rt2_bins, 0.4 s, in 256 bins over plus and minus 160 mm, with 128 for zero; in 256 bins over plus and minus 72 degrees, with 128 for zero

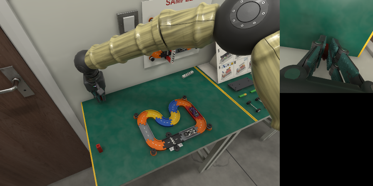R 797 253 44, 18 1 -98, -6 100 0, 13. Base. Camera 260 127 583, 69 -9 -72, -18 -98 -5

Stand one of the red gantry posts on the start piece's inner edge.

0 98 97 162 128 128 130 233 128 128 128
